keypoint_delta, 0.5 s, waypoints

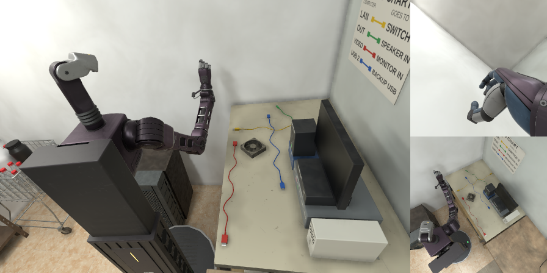R -86 397 1119, 9 -38 92, -1 -93 -38, 19, tips 14 17 91, 14 62 92, 5 37 62, -8 34 56, -18 33 50. Base. Camera 1632, -11 62 78, 98 18 0

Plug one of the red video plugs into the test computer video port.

R565550426653500424658516414t500500500i500500500m500500500r500501499l500500499 B500500500
